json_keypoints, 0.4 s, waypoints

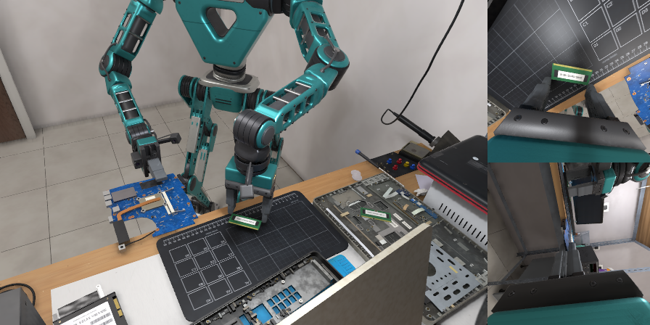R 547 20 758, 69 73 -3, 1 4 100, 4. L 594 265 780, 2 0 -100, 2 -100 0, 67. Camera 1094 399 1319, -75 -23 -62, -31 95 4
{"right": {"points": [464.0, -67.3, 761.3, 546.5, 19.3, 745.4, 546.6, 20.2, 769.7]}, "left": {"points": [591.8, 264.8, 900.2, 594.6, 222.0, 780.1, 593.2, 308.6, 780.4]}}

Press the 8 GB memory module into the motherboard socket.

{"right": {"points": [464.0, -67.2, 762.0, 546.5, 19.3, 747.4, 546.7, 20.2, 767.7]}, "left": {"points": [585.7, 250.7, 914.5, 597.9, 216.4, 794.3, 609.7, 290.0, 797.6]}}
